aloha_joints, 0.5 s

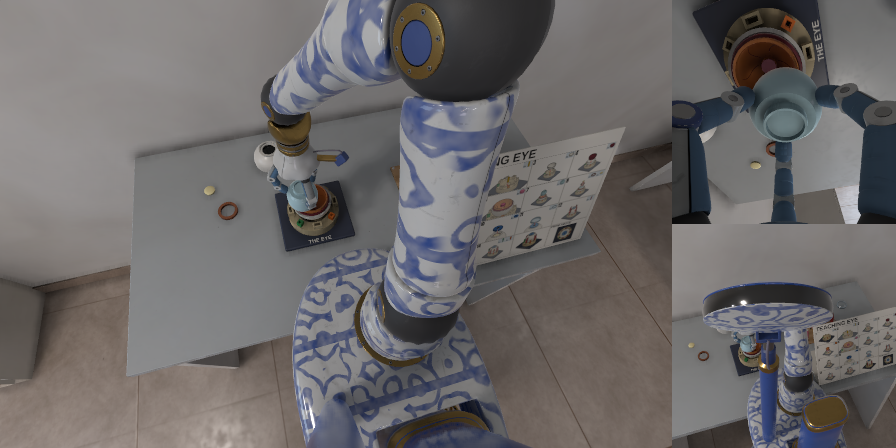R joints 9 15 31 127 -11 42 -103, 387 112 166, -1 0 -100, -67 74 1, 60, tips 0 -37 146, 34 19 146, -33 19 146. Torso joints 579. Base. Head -15 64. Camera 0 135 762, 42 -11 -90, -26 -97 0
[0.161, 0.254, 0.539, 2.213, -0.187, 0.728, -1.796, 0.42, 0.000, -0.037, 0.146, 0.034, 0.019, 0.146, -0.033, 0.019, 0.146, 0.579, 0.000, 0.000, 0.000, -0.262, 1.116]

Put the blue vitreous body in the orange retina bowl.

[0.190, 0.301, 0.509, 2.186, -0.220, 0.712, -1.834, 0.32, 0.000, -0.024, 0.143, 0.017, 0.010, 0.141, -0.017, 0.009, 0.141, 0.579, 0.000, 0.000, 0.000, -0.261, 1.115]
